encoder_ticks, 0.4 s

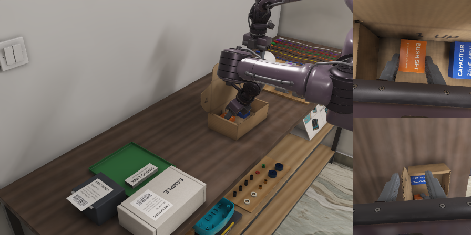R joints 120 38 -125 87 -76 24 -130, 546 -257 205, 0 0 -100, -100 8 0, 46. L joints 88 4 -113 85 -60 -28 -15, 532 -47 35, 47 -4 -88, -9 -100 0, 44. Torso joints 745. Base. Camera -81 1070 823, 53 -66 -53, -78 -62 -1
3419,2476,621,3037,1189,2325,567,46,3049,2095,766,3019,1365,1733,1877,44,745,0,0,2048

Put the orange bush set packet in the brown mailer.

3419,2477,621,3037,1189,2325,566,46,3034,2090,754,3004,1382,1726,1867,59,745,0,0,2048
